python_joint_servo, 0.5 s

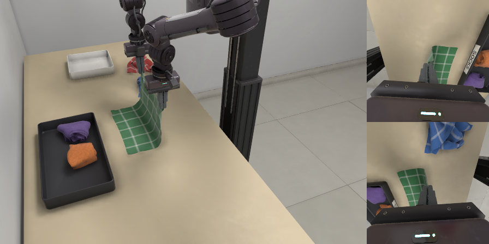R joints 103 29 -123 124 -56 -4 89, 343 -80 181, -1 9 -100, -100 0 1, 2. L joints 102 59 -124 129 -63 -8 66, 342 205 182, 0 -9 -100, 100 1 0, 2. Torso joints 851. Base. Camera 620 1109 803, -30 -75 -60, -93 37 0
right.servo_j([1.801, 0.508, -2.151, 2.156, -0.980, -0.075, 1.559])
right.gripper.move(0.002)
left.servo_j([1.775, 1.029, -2.158, 2.245, -1.095, -0.135, 1.146])
left.gripper.move(0.002)
torso.move(0.851)
base.move(0.000, 0.000, 0.000)

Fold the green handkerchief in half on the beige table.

right.servo_j([1.692, 0.428, -2.206, 2.178, -0.960, -0.231, 1.635])
right.gripper.move(0.003)
left.servo_j([1.620, 1.029, -2.176, 2.279, -1.046, -0.313, 1.149])
left.gripper.move(0.003)
torso.move(0.854)
